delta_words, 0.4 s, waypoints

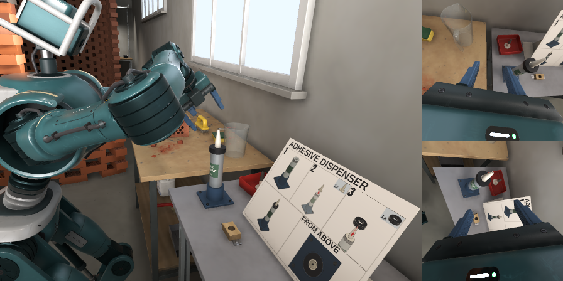R -4 197 770, 46 76 45, 74 -61 27, 90. L -59 245 1028, 69 72 11, 15 1 -99, 56. Base. Camera 543, 2 33 94, 100 -5 0

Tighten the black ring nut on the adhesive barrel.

done
